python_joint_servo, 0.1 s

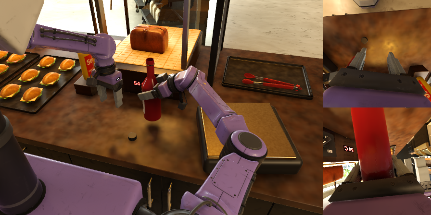R joints 79 24 102 62 110 60 105, 664 16 164, 17 85 -50, -98 20 0, 78. L joints 141 5 27 84 -2 -75 36, 551 118 179, -1 0 -100, 25 97 0, 62. Torso joints 774. Camera -86 -266 728, 74 22 -63, 28 -96 -1
right.servo_j([1.379, 0.421, 1.784, 1.087, 1.914, 1.042, 1.834])
right.gripper.move(0.078)
left.servo_j([2.454, 0.090, 0.465, 1.468, -0.037, -1.301, 0.621])
left.gripper.move(0.062)
torso.move(0.774)

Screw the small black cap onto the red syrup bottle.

right.servo_j([1.370, 0.538, 1.810, 1.107, 1.953, 1.166, 1.686])
right.gripper.move(0.067)
left.servo_j([2.341, -0.012, 0.476, 1.435, -0.079, -1.170, 0.625])
